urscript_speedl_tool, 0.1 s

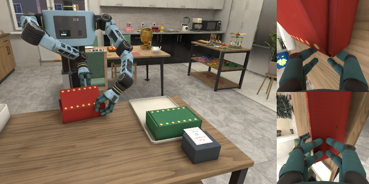R -310 438 1061, 28 70 -65, -28 71 64, 7, tips 19 -8 127, 19 16 131, -19 16 130, -19 -7 127. L -206 511 912, -65 71 -28, 65 71 28, 24, tips 19 21 131, 19 -19 131, -19 -20 131, -19 20 131. Base. Camera 1371, 1 40 92, 100 -2 0

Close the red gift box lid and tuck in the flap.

speedl(in_tool([0.000, 0.000, 0.000, 0.00, 0.00, 0.00]), a=5) # right
rq_move(216) # right
set_thumb([0.000, 0.000, 0.000]) # right
set_index([0.000, 0.010, 0.000]) # right
set_middle([0.000, 0.000, 0.000]) # right
set_ring([0.000, 0.000, 0.000]) # right
speedl(in_tool([0.000, 0.000, 0.000, 0.00, 0.00, 0.00]), a=5) # left
rq_move(202) # left
set_thumb([-0.004, -0.010, -0.007]) # left
set_index([0.000, 0.000, 0.000]) # left
set_middle([0.000, 0.000, 0.000]) # left
set_ring([0.000, 0.000, 0.000]) # left
set_base([0.000, 0.000, 0.00])
